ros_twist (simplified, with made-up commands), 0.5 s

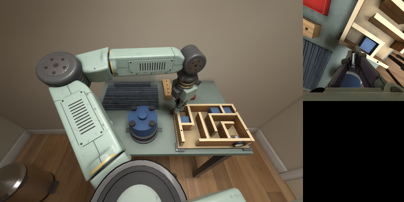R 536 -222 103, 0 0 -100, -96 -29 0, 4. Base. Head -14 49. Camera 232 -18 543, 64 -16 -75, -24 -97 0

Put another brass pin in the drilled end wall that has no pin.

twist: {linear: {x: 0.000, y: 0.000, z: -0.011}, angular: {x: 0.00, y: 0.00, z: 0.00}}
gripper: {position: 0.000}
cmd_vel: {linear: {x: 0.000, y: 0.000}, angular: {z: 0.000}}
head: {pan: 0.00, tilt: 0.00}
